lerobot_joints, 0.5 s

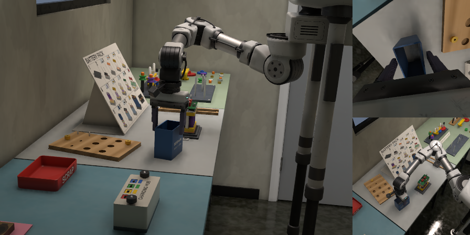R joints 32 104 -91 123 -79 82 12, 589 204 87, 0 0 -100, 98 -21 0, 78. Torso joints 588. Base. Camera 381 1662 548, 12 -95 -28, -99 -14 4
{"j1.pos": 31.8, "j2.pos": 103.8, "j3.pos": -90.8, "j4.pos": 122.8, "j5.pos": -78.6, "j6.pos": 81.8, "j7.pos": 12.4, "grip.pos": 71, "t1.pos": 588.3, "forward.pos": 0.0, "left.pos": 0.0, "turn_left.pos": 0.0}

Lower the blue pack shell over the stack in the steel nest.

{"j1.pos": 31.8, "j2.pos": 103.9, "j3.pos": -90.8, "j4.pos": 122.8, "j5.pos": -78.6, "j6.pos": 81.8, "j7.pos": 12.4, "grip.pos": 49, "t1.pos": 588.3, "forward.pos": -0.2, "left.pos": 0.1, "turn_left.pos": 0.0}
